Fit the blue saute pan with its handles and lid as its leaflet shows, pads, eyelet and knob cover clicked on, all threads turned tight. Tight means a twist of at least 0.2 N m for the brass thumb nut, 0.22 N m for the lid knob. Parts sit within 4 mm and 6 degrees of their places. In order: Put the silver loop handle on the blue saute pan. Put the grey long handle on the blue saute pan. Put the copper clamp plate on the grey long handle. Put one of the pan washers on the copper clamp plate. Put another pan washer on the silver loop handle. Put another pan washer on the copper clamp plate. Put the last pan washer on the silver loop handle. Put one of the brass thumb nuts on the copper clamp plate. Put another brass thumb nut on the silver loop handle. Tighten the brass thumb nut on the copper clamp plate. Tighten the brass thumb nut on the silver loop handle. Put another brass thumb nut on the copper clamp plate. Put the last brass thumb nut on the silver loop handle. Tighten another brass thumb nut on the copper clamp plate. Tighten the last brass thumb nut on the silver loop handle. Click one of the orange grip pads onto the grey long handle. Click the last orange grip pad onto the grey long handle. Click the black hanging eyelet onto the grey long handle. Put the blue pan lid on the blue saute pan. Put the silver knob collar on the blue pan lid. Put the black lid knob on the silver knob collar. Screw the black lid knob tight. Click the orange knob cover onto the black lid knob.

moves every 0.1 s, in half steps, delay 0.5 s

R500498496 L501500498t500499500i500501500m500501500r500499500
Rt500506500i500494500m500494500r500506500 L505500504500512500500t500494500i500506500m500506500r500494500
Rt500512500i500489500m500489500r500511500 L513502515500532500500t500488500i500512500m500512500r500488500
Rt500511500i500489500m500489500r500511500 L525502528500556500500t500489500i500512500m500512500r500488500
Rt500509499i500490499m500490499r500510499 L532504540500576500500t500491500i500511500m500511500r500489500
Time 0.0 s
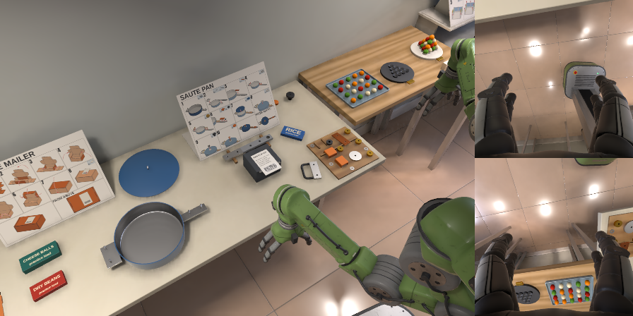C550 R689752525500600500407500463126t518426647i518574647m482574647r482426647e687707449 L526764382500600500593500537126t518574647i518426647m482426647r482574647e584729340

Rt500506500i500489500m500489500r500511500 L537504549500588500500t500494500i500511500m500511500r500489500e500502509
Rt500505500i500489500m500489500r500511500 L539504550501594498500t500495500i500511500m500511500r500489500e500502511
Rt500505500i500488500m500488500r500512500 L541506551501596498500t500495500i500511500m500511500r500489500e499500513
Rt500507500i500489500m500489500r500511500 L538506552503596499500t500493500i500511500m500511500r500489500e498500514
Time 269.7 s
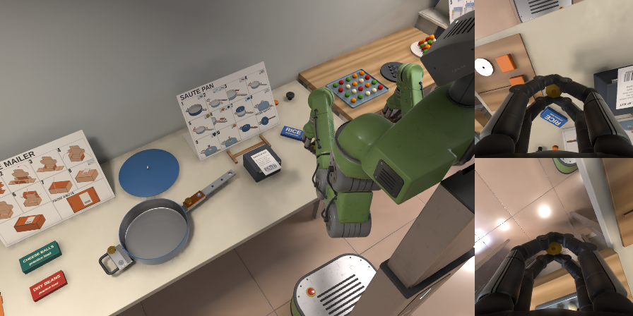C550 R655787539501600500400501491000t519497647i518503647m482503646r482497647e652749466 L561774490501600500404501471000t519503645i518497645m482497645r482503645e563733415

R432492470499428502500t499505498i500493497m500493497r500507497 L387498453499428502500
R434490471499426502500t499506497i500492496m500492496r500509496e492496492 L388498451499428502500e470498500
R434490471500428500500r500508496e491502496 L393500444497428501500e471494496
R434490471500428500500t499504498i500494497m500495497r500506497e491502496 L399498436499426502500e470496493
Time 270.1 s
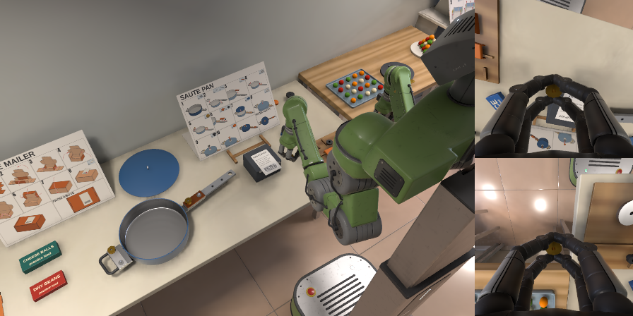C550 R641785533501600500419500442000t519497646i518503646m482503646r482496647e648749461 L537774480501600500432501427000t519503645i518497645m482497645r482503645e558734409

R434492471497426501500t499506497i500491496m500492496r500509495 L404498430498428504500
R434492471497426501500t499507497i500489495m500490495r500511495 L411500419499428502500
R433490473499428502500r500511495 L416498413499428502500
R434490471500428500500i500490495r500510495 L420498408499428502500
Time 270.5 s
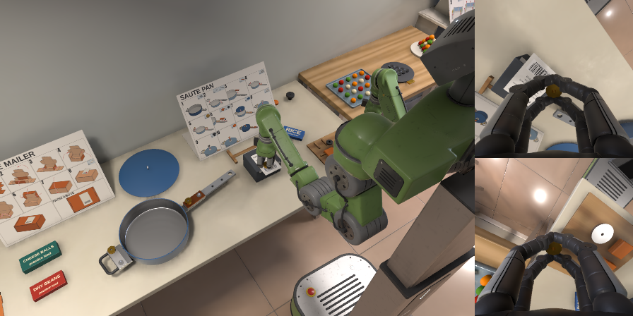C550 R627784528500600500460500408000t519497646i518503646m482503646r482497647e645749458 L514774470501600501477501403000t519503645i518497645m482497645r482503645e552734407

R434490471500428500500t499505498i500493497m500493498r500507497 L423498407499430502500
R436492472499426502500t499504498m500494498 L426498404497430501500
R435490474499428502500i500494497r500506497 L429500403497430501500
R435490474499428502500t499502499i500497499m500498499r500503499 L434502408499430502500
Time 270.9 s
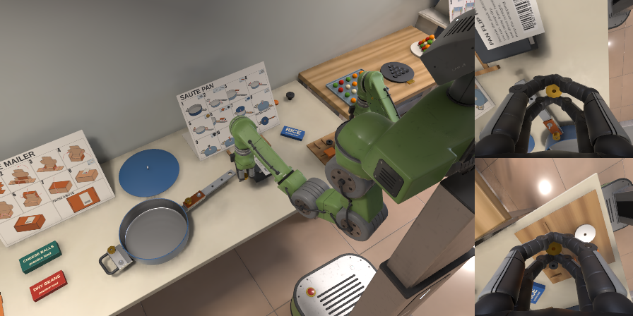C550 R612782522501600500513500401000t519497646i518503646m482503646r482497646e641747456 L493774456501600500529500404000t519503645i518497645m482497645r482503645e546734405

R436490472499428502500t499503499i500495498m500496498r500505498 L439504414499434502500
R436490472499428502500t499504498i500494497m500495497r500506497 L456512435499444502500
R436490472501428503500t499503499i500496498m500496498r500505498 L475520458499458502500
R435490474501428503500 L491514481497476501500
